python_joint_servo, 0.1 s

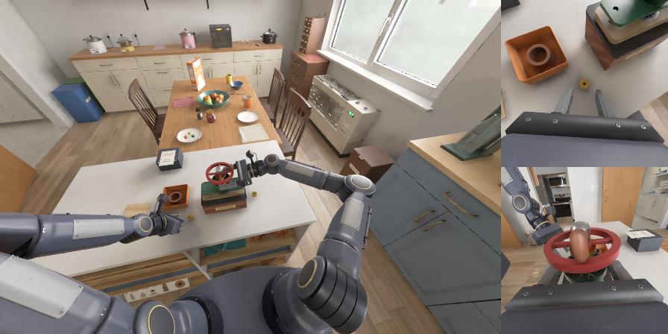R joints 45 79 71 94 -16 40 -83, 510 5 168, 3 98 -21, 100 -3 0, 79. L joints 23 25 11 134 -15 -6 -37, 416 194 70, 47 -30 -83, -55 -84 -1, 42. Torso joints 507. Base. Camera 51 -17 721, 66 -15 -73, -22 -98 0
right.servo_j([0.787, 1.372, 1.240, 1.642, -0.285, 0.701, -1.449])
right.gripper.move(0.079)
left.servo_j([0.398, 0.432, 0.199, 2.335, -0.259, -0.100, -0.642])
left.gripper.move(0.042)
torso.move(0.507)
base.move(0.000, 0.000, 0.000)

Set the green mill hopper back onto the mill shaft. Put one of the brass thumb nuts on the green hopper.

right.servo_j([0.789, 1.382, 1.238, 1.640, -0.287, 0.701, -1.458])
right.gripper.move(0.060)
left.servo_j([0.399, 0.433, 0.199, 2.335, -0.259, -0.101, -0.642])
